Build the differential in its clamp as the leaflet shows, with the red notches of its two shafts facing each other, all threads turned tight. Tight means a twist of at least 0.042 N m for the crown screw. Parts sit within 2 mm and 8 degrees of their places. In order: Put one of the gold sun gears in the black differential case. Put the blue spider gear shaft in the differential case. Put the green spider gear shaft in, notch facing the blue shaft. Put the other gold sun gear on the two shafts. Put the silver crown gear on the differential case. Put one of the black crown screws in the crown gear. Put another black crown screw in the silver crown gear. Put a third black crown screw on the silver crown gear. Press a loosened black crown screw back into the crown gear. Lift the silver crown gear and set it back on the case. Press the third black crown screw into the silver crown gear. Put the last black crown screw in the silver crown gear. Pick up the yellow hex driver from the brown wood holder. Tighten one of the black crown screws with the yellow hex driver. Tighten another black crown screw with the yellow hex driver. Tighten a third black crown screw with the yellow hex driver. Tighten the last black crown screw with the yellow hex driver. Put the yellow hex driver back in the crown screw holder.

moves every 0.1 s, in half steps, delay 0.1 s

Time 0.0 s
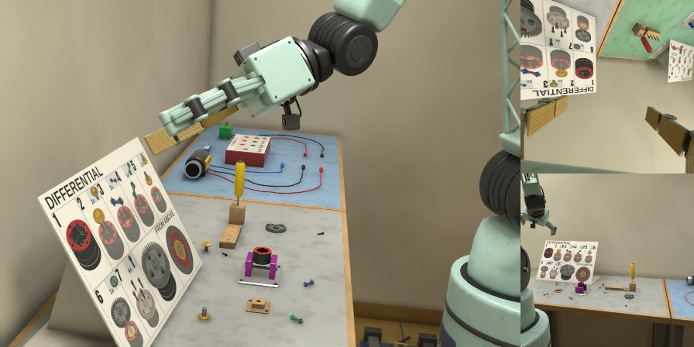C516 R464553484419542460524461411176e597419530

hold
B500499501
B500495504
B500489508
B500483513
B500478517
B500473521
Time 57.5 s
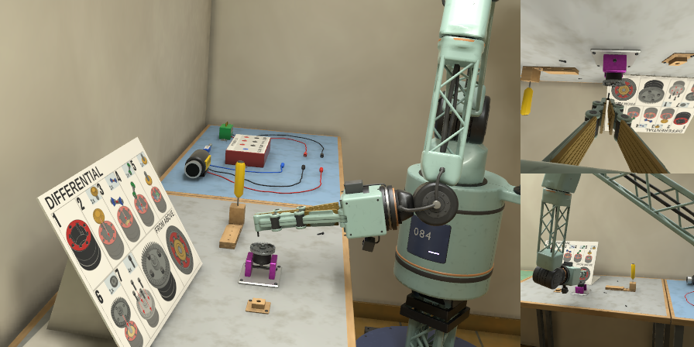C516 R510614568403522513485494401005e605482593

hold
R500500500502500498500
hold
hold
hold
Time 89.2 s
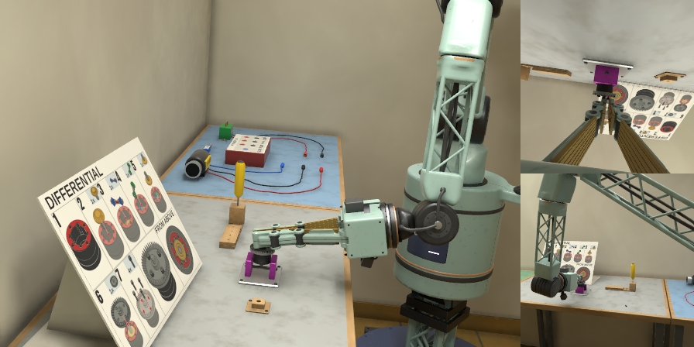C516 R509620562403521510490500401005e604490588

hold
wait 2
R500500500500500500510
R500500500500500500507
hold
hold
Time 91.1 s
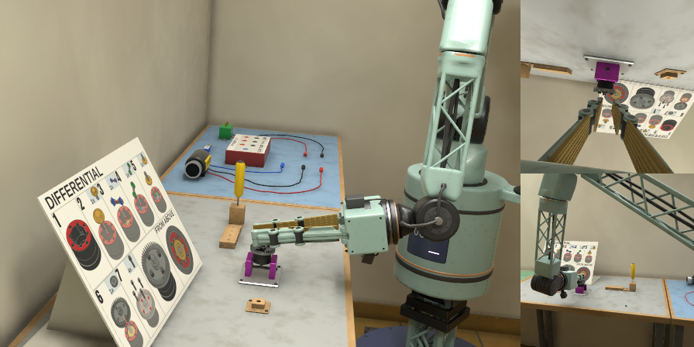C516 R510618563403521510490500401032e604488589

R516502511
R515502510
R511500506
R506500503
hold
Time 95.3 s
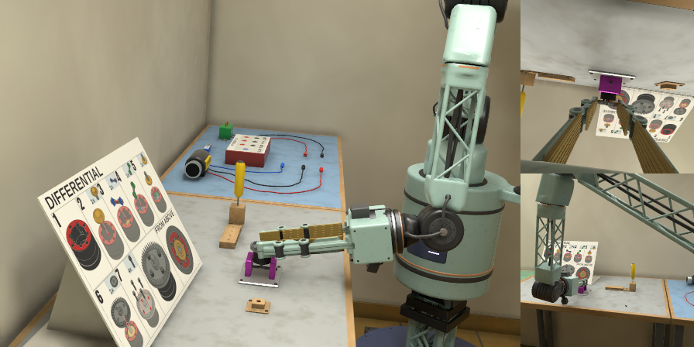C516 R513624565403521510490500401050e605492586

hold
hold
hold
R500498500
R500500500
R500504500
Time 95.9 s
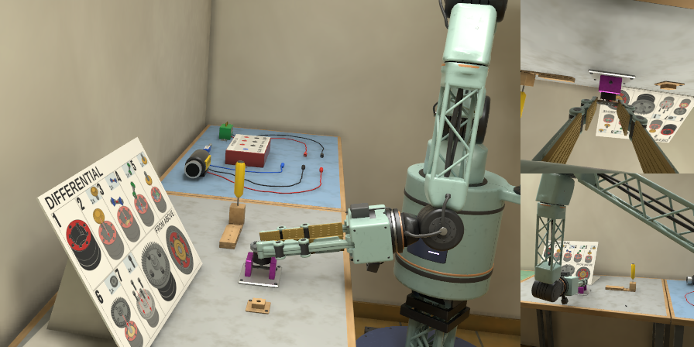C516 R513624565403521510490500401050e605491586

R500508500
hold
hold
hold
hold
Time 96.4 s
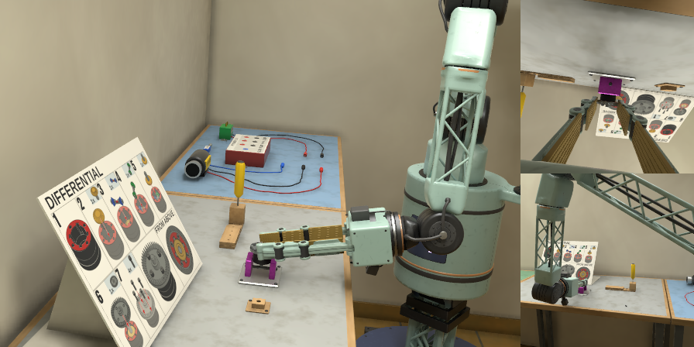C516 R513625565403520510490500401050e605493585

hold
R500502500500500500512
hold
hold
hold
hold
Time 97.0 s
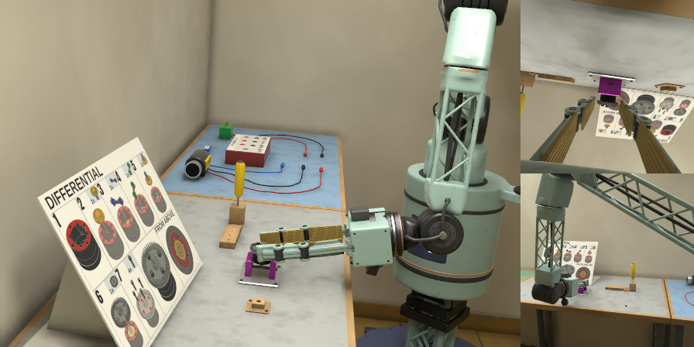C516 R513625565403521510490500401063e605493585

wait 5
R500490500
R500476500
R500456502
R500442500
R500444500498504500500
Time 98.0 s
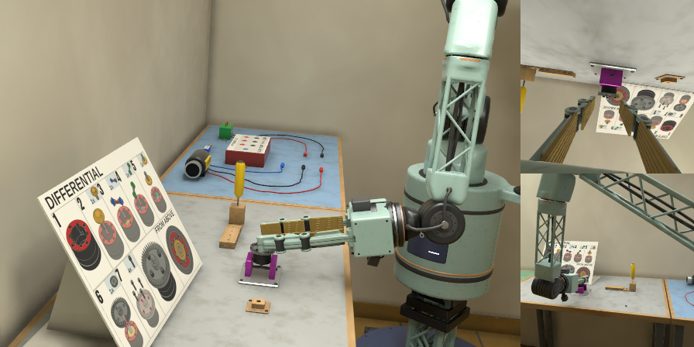C516 R513618565403521510490500400063e606489588

R500458500492508499500
R498476500482518497500
R498488502470530495468
R498498500459542493500
R498498502449550492500
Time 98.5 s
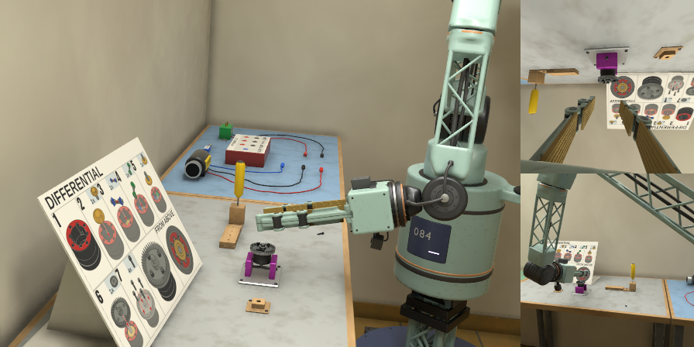C516 R513610565406527522473483405063e608480593

R496500501445552491500
R496500501445552489500
R498498500445552487500
R496496501443554487500
R496498501443556487500
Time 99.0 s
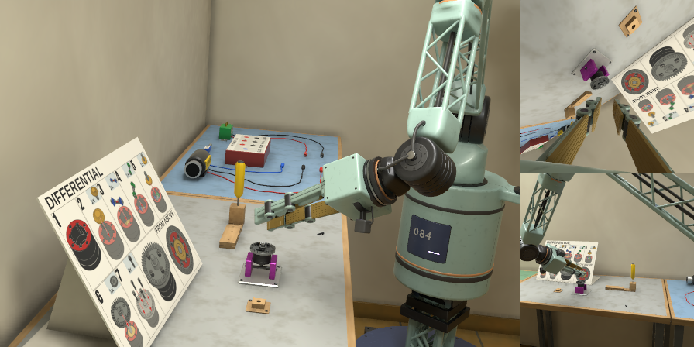C516 R512610565428552545431448450031e603477598

R496498501446556485500
R498498502448558485500
R498498502450560484500
R496500501452560482500
R496498501454560482500
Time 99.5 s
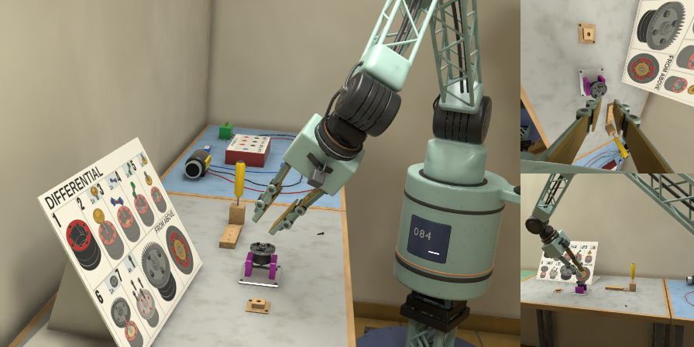C516 R512609565458579545416447514031e592470609

R496500501455562480500
R497498504457562479500
R495498503461564479500
R498498502463564478500
R496500501465564476500
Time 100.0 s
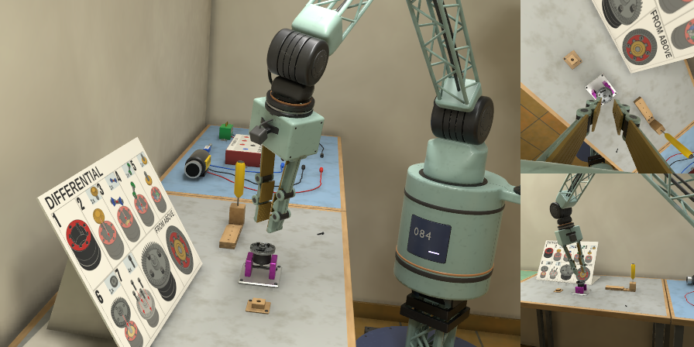C516 R511609565493597523438477575031e579465624

R495498505468566474500
R497498504470566473500
R499498504470566471500
R498500502473566469500
R497502504477566470500
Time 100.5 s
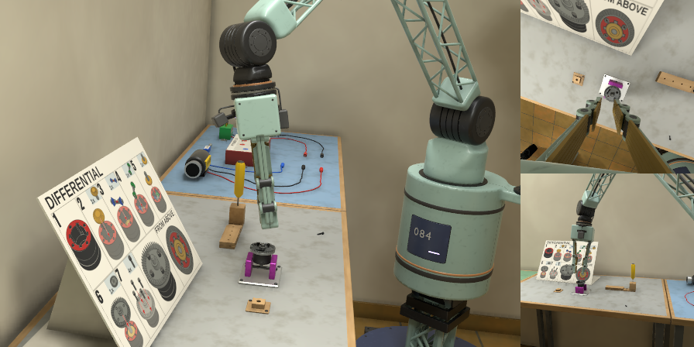C516 R511608564519598490494511599031e567461639

R497508504480562470500
R499512504482554473500
R499512504487540478500
R501504506492524487500
R501502504497510493500
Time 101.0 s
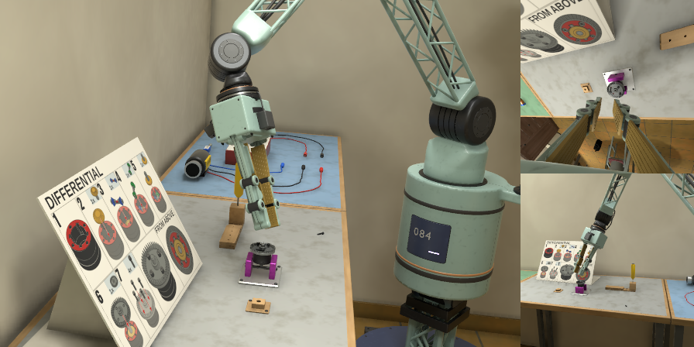C516 R509609564529588461549521585031e559461650

hold
hold
hold
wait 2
R502500500
hold
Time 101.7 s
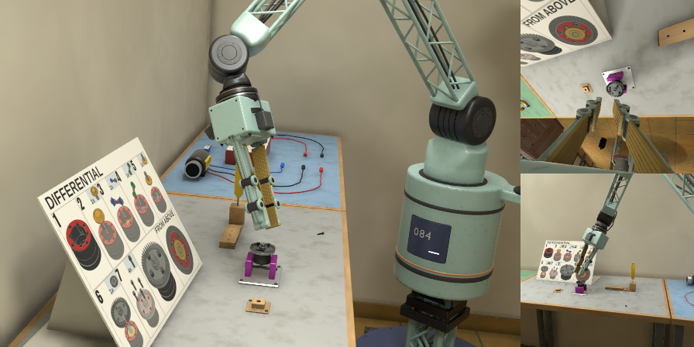C516 R509609564530586459553521582031e558461651

hold
hold
R500506498500502500480
R503512496500504500500
R505522493500506498500
R506528491498508498500
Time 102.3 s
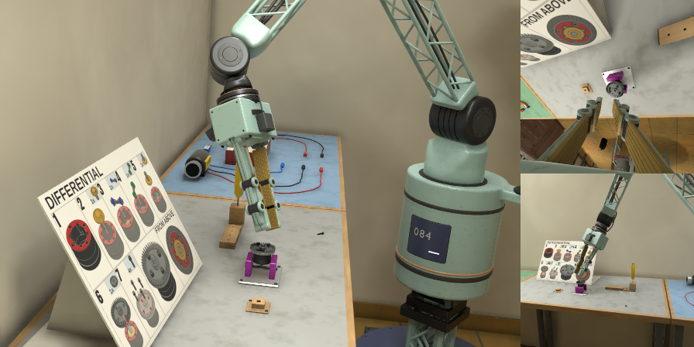C516 R510611564529586459554521581023e558461651

R504530490498506500500
R505524495498504500500
R502518498500504500500
R500512500
R500508500
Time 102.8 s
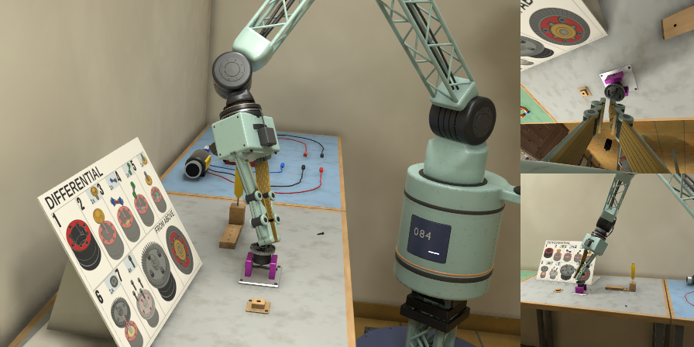C516 R511617562528586456559521578011e557463649

R500506500
hold
R500500500
hold
hold
hold
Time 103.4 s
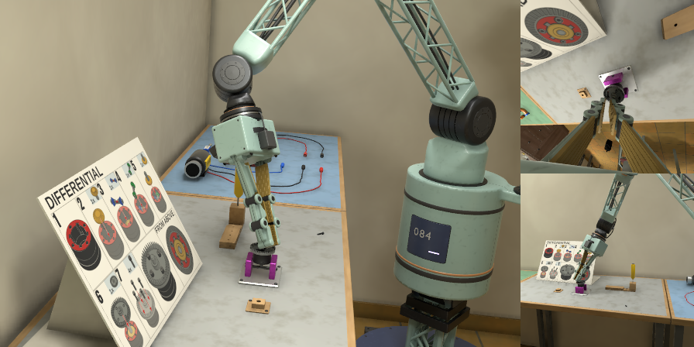C516 R511619562528586456559521578011e556464648

hold
hold
R500502498
R500504498
R500506500
R500504500
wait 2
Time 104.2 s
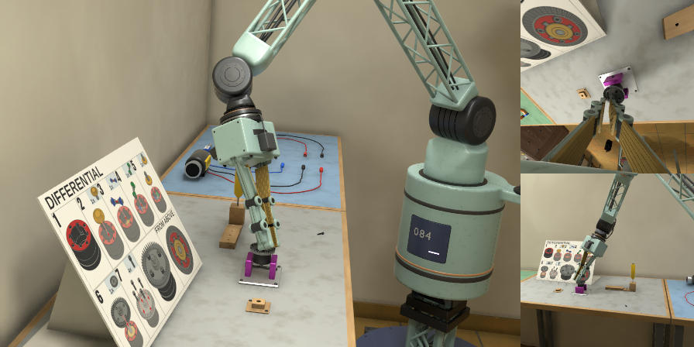C516 R511620562528586456559521578011e556464648

hold
hold
hold
hold
hold
R500502500
hold
R500502500
hold
hold
R500502500500500500490
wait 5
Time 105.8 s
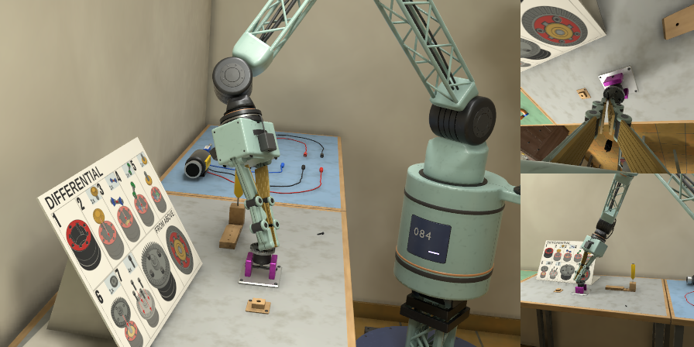C516 R511620562528586456559521578005e556465648

hold
hold
hold
R500498500
R500492500500500500538
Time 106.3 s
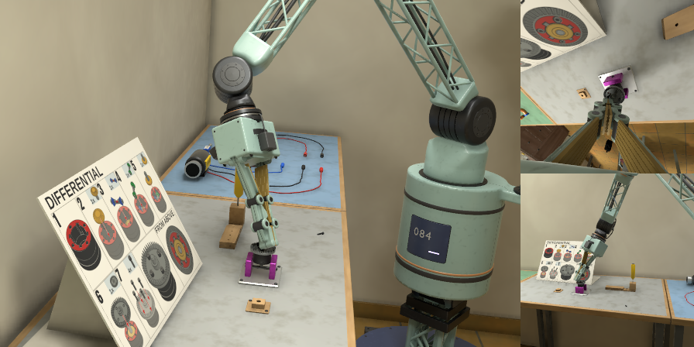C516 R511619562528586456559521578000e556464648

R500488500
R500484500
R498476502
R497468506
R497470506
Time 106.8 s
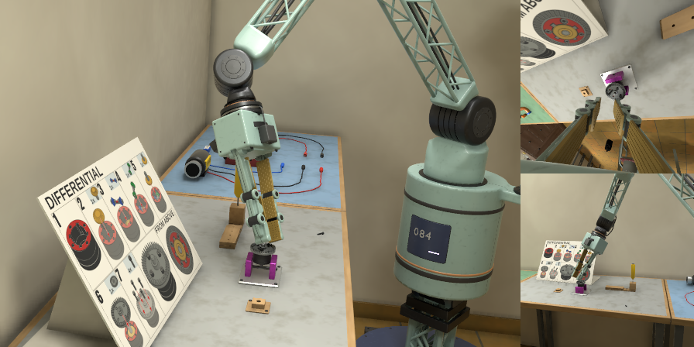C516 R511616562527586456559521578034e558462649

R497480504
R498490502
hold
hold
hold
hold
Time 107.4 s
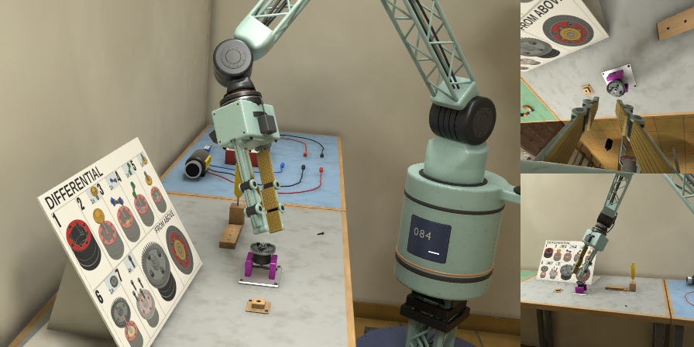C516 R510611563527586456559521578044e559460651

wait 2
R500502500498504498466
R500504500496510497500
R500508498495520495500
R500510498493528493500
R498514500493534493500
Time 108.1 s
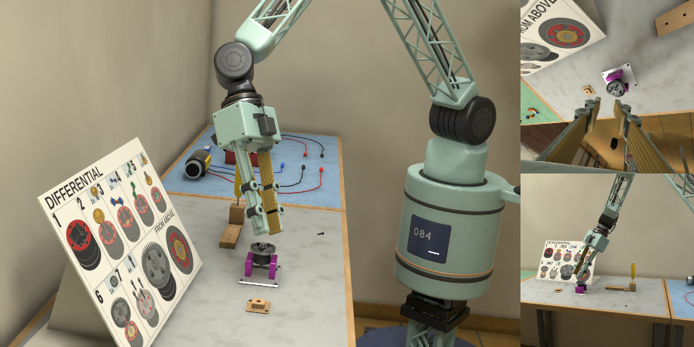C516 R510612563526584452566521573028e559460652

R498514500495536493500
R500512498497530495500
R498512498498522498500
R500508498498512498500
R500508500
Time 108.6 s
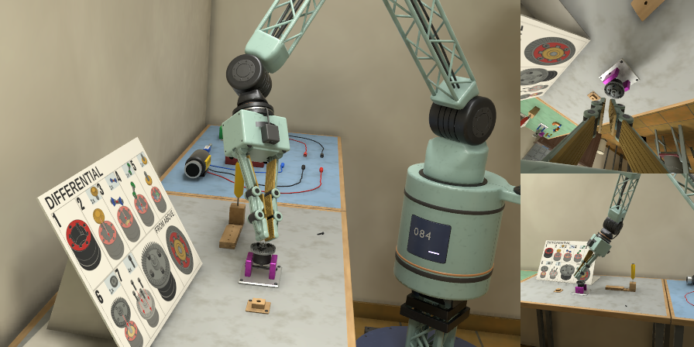C516 R510615562515581443584520550010e560458654

R500510500
R500512500
R500510500
R500506500
R500504500
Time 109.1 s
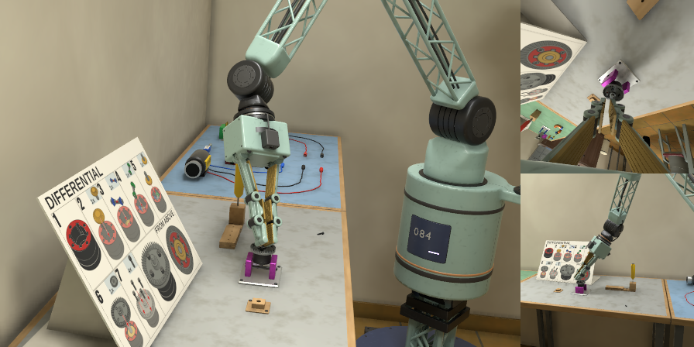C516 R510618562515580442585519549010e559459654

R500502500
hold
hold
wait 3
R500502500500502500500
R500506500
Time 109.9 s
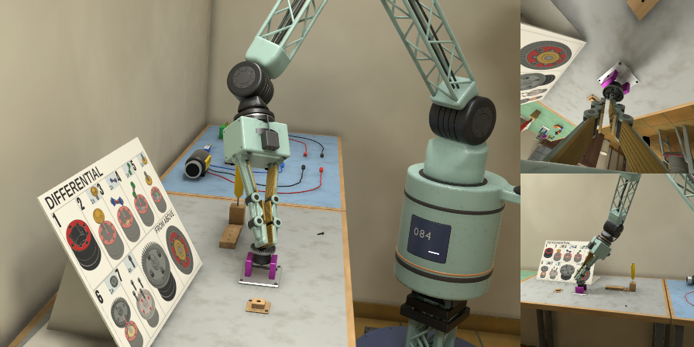C516 R510619562515580442585519549010e559459653

R500506498
R500506498
R500502500
hold
hold
hold
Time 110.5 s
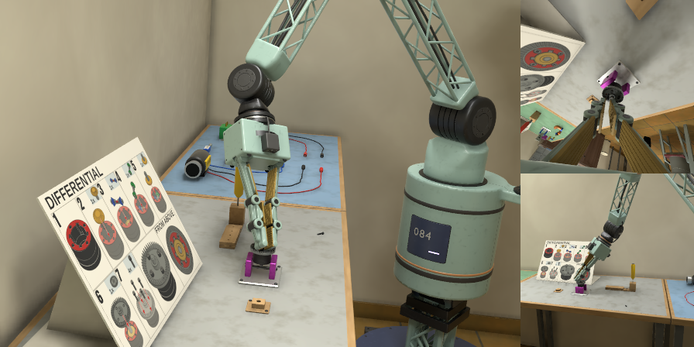C516 R510620562515580442586519548010e558460653

hold
hold
hold
R500500500500500500503
R500500500500500500503
R500500500500500500503
R500502500500500500495
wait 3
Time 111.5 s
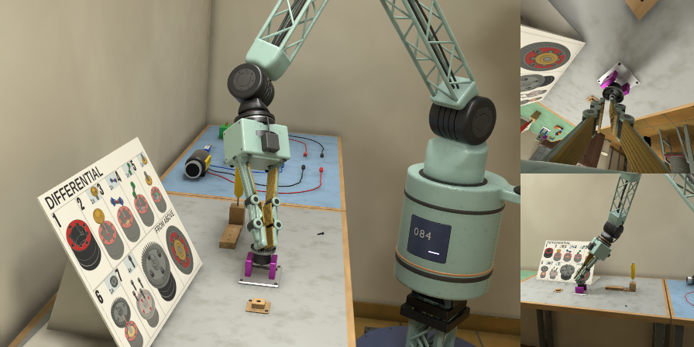C516 R510620562515580442586519548013e558460653

hold
R500500500500500500497
hold
hold
R500504498500500500507
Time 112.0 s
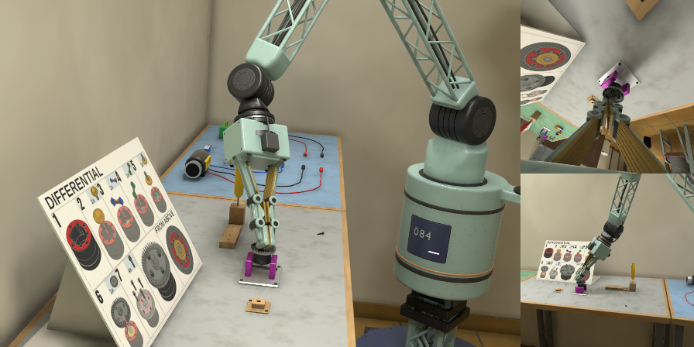C516 R510619563515580442586519548000e558459653

hold
hold
hold
hold
hold
R500494498
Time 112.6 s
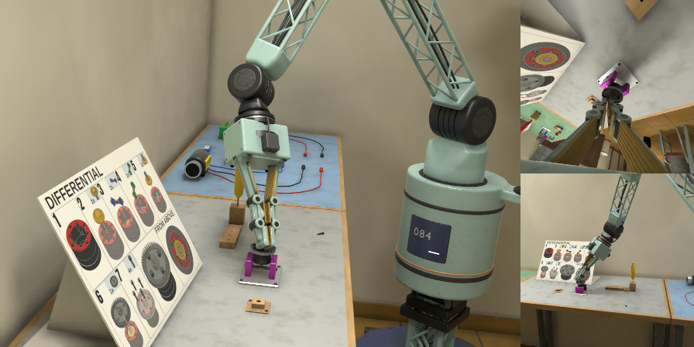C516 R510620562515580442586519548004e558460653

R500488498500500500540
R500486500
R498488502
R497480504
R499470506
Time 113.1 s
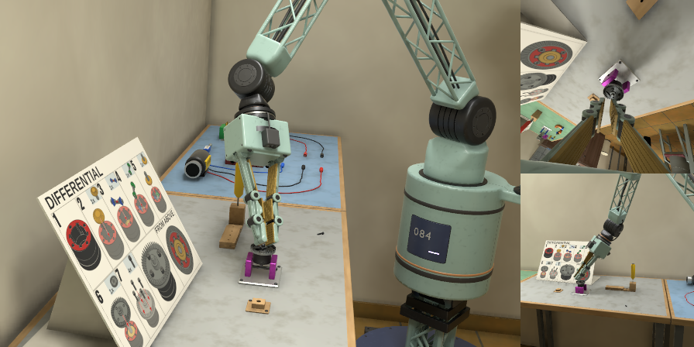C516 R510617562514580442586519548021e560458654

R499470508
R499478506
R500490502
hold
hold
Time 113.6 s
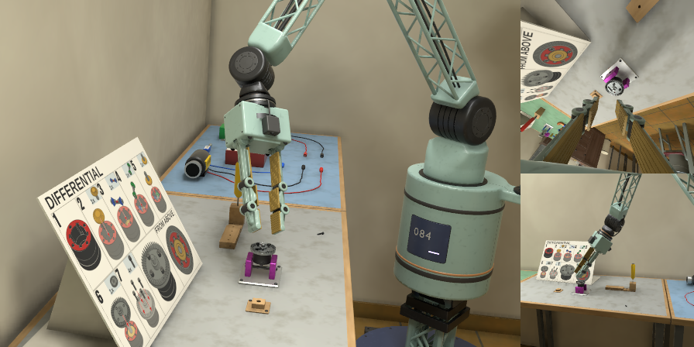C516 R510611564514580442586519548044e562455657

hold
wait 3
R502500500504494503503
R504500501507486507500
R508502499512472512500
R510504500517460517500
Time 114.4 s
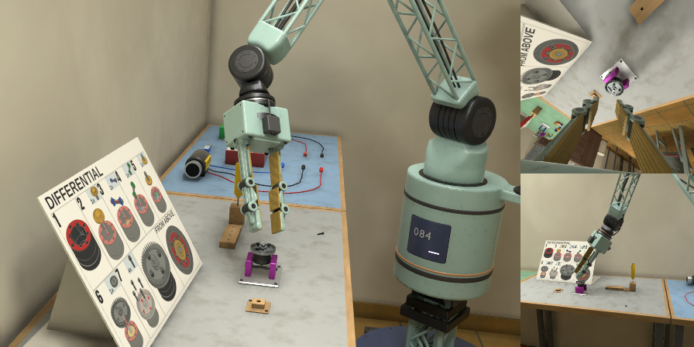C516 R510611564515582445583520553044e563455656

R511506498525452522500
R512504500530446525500
R512504498534446530500
R512504500535446532500
R511502498534450530500
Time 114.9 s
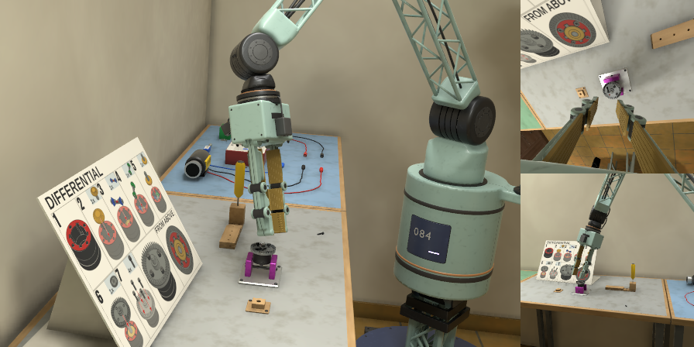C516 R513612564518593469551519584047e568456646

R508502499532458528500
R506502499525470520500
R506500499516482513500
R500502500507490507500
R502500500
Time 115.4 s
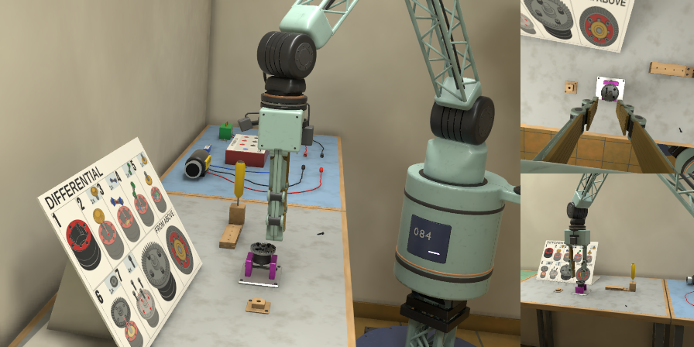C516 R515613564502600498513502599047e577457635

hold
hold
hold
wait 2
R500508500
R498518498
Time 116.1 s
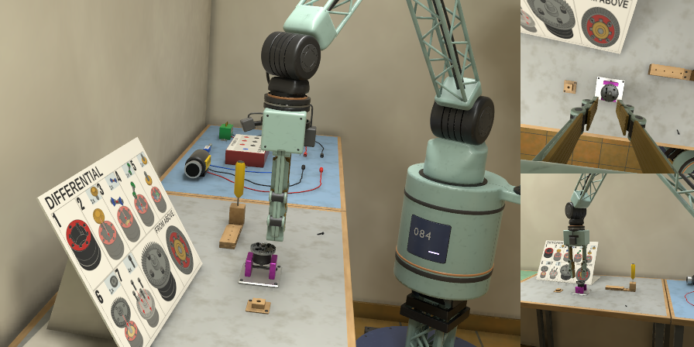C516 R515613564500600500510500599047e578457635

R498528498
R500530498
R500524498
R500512498
hold
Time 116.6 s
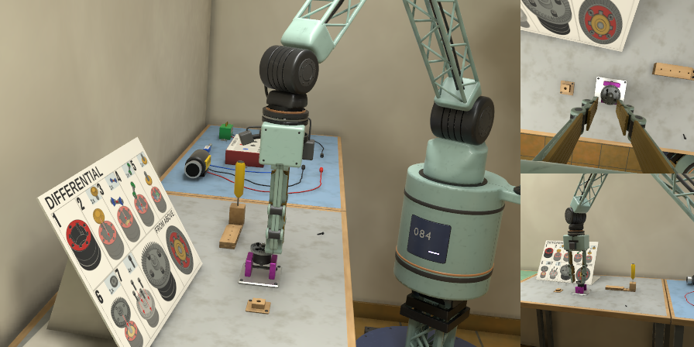C516 R515619563500600500510500599047e576460632

R500500500
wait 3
R500500498
R499500496
R499500494
R499500496
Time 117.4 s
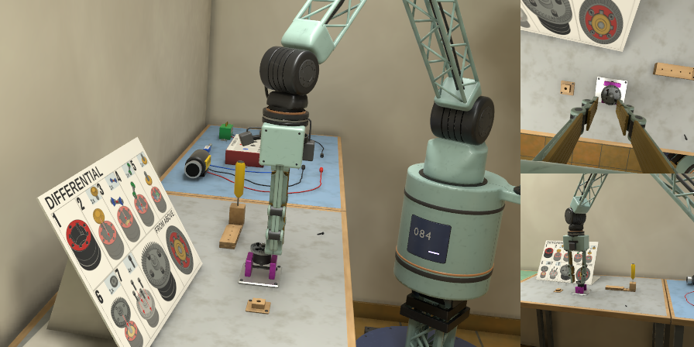C516 R515620563500600500510500599047e576461632

hold
R500500498
hold
hold
hold
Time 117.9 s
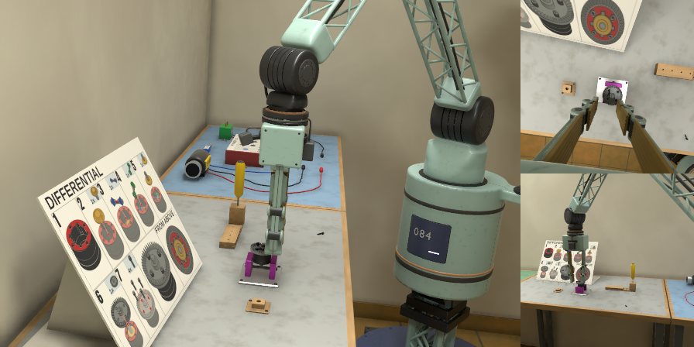C516 R515619562500600500510500599047e576461631

R501502504
R501502508
hold
R500502502
hold
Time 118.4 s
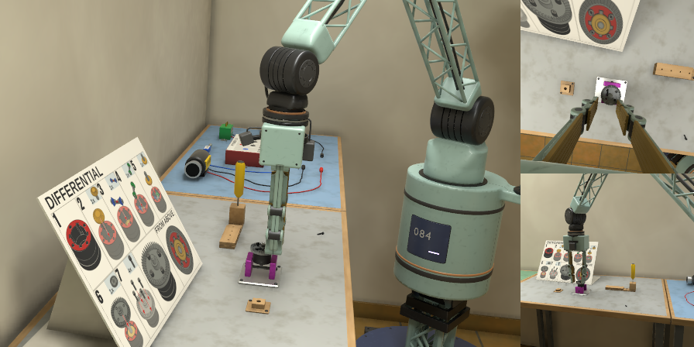C516 R515620563500600500510500599047e576461632

hold
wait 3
R499500496
R499500494
R499500494
R501500494
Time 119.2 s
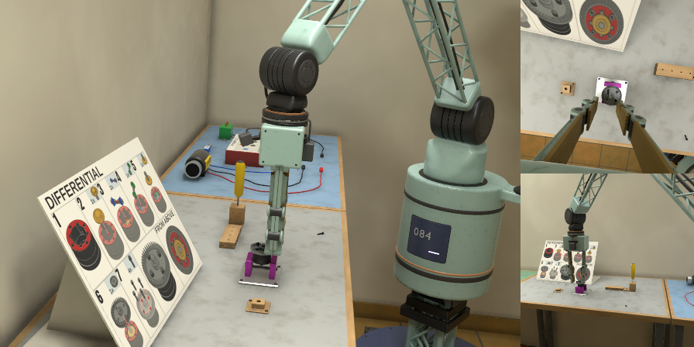C516 R515620562500600500510500599047e576461632

hold
R501500496500500500500
hold
hold
hold
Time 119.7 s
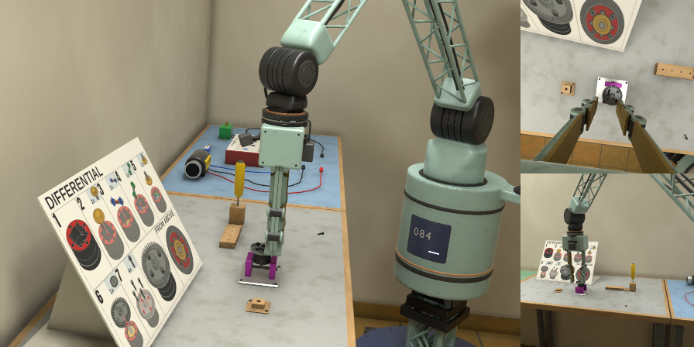C516 R515620562500600500510500599048e576461631

R496500497
R494500497
R492500499
R492504501
R489506502
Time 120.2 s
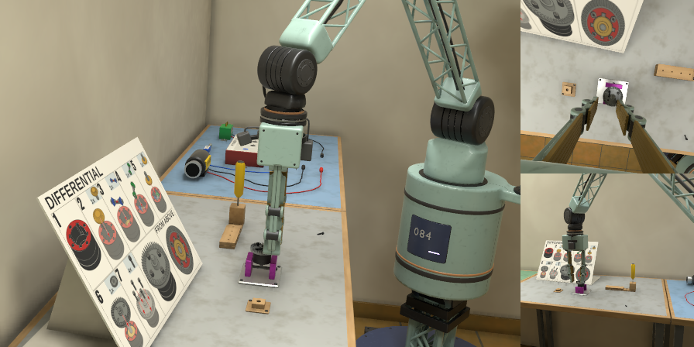C516 R514619562500600500510500599047e575462631

R488506502
R488504500
R490506500
hold
hold
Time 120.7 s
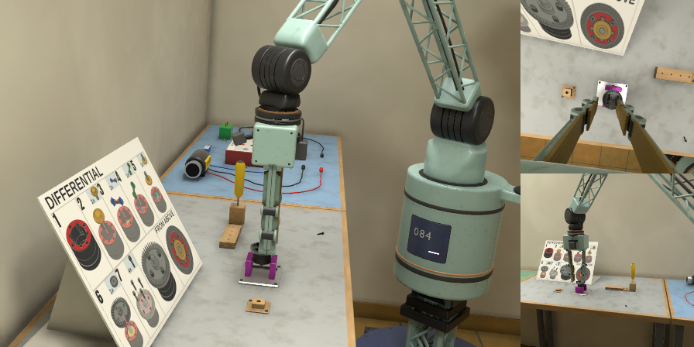C516 R512619562501600500511499599047e574463631

hold
R495504505
R494504509
R491504507
R489502502
R492500497
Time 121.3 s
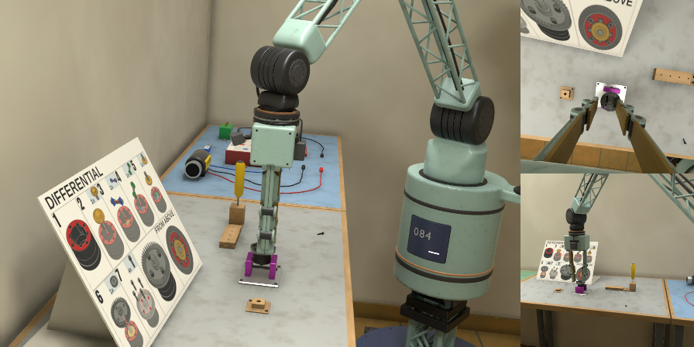C516 R511620563500600500510500599047e573462632

R497500493
R497500493
R495500495
R490500496
R488500496498500502497
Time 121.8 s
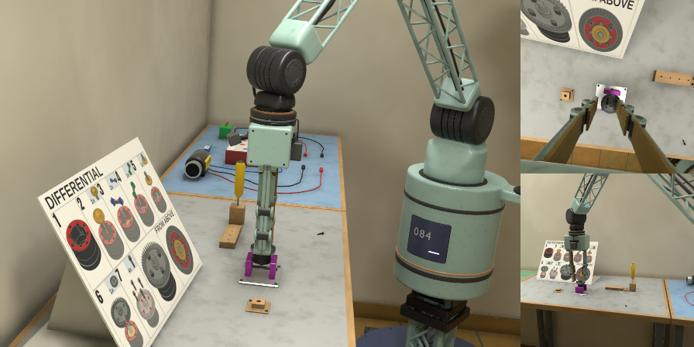C516 R509620563501600501510499599048e572464631

R488500496
R488500498
R488498498
R487498496
R488498496
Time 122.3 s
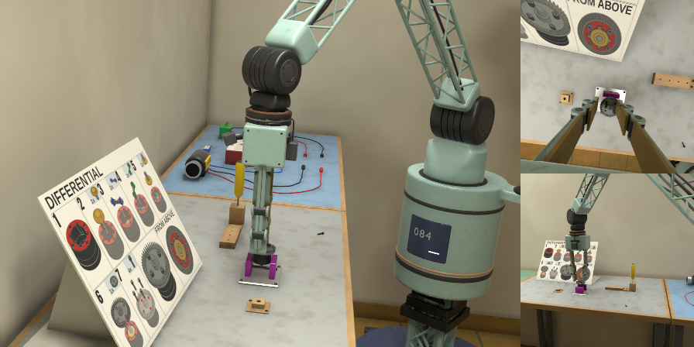C516 R507620563501600501511499599046e571464631

R488500496
R488500496
R488500496
R488500496
R491500494
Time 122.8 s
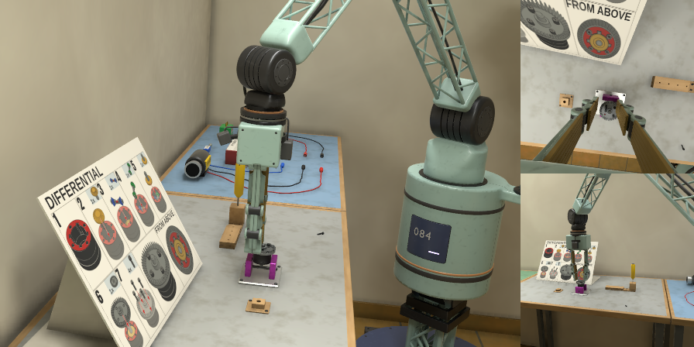C516 R505620564501600501511499599046e569465632

hold
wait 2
R496498497
R498498502
R497498504
R499500504
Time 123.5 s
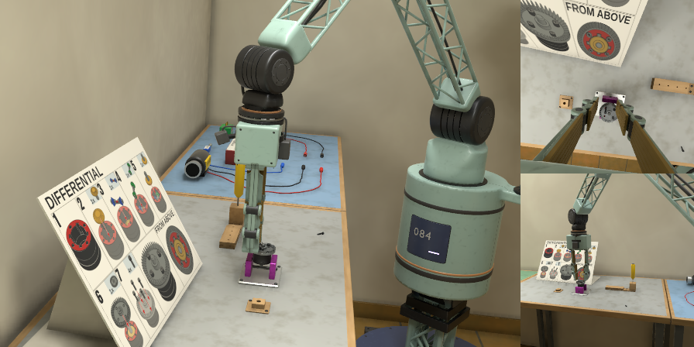C516 R504620564500600501510499599045e569465632

hold
R500502502
R500502500
R500502500
hold
R500502500
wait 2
